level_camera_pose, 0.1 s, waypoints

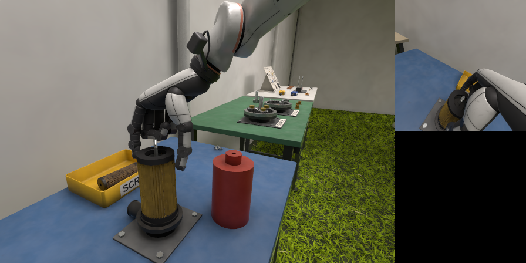R -86 193 423, -10 98 -19, -89 0 46, 64, tips 21 8 176, 21 125 178, 9 62 105, -14 57 91, -30 56 83. Camera 383, 0 31 95, 100 0 0
R479548356490598481411500546064t500500500i500500500m500500500r500500500l500500500

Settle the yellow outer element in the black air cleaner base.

R478548356490597480411501546060t500504500i500498500r500500501l500500502
